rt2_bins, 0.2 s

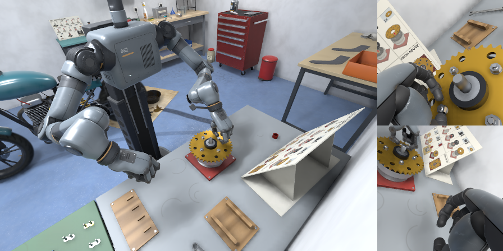R 521 -351 191, 0 0 -100, 77 64 0, 7, tips 17 30 108, 25 63 109, 6 44 74, -13 40 67. L 584 7 100, 0 0 -100, -96 27 0, 9, tips 17 -28 108, 25 -64 109, 6 -44 75, -13 -40 66. Base. Camera 851 -485 668, -51 56 -66, 77 63 -6

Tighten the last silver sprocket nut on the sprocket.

0 128 128 128 128 128 128 237 128 128 128 128 128 128 128 128 128 128 128 128 128 128 128 128 128 128 235 128 126 128 128 130 128 128 128 128 128 128 128 128 128 128
